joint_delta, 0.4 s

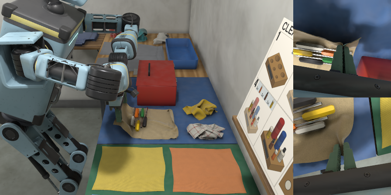R joints 116 36 -114 131 -108 73 -78, 349 -138 72, 6 -1 -100, -7 -100 1, 8. L joints 111 16 -107 118 -107 76 -80, 362 20 74, 10 -1 -99, 9 100 0, 2. Torso joints 433. Base. Camera 473 -1208 769, 0 87 -48, 100 0 0

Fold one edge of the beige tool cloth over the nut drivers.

R502501539387690506337499 L494504543385667516345498 B500500500
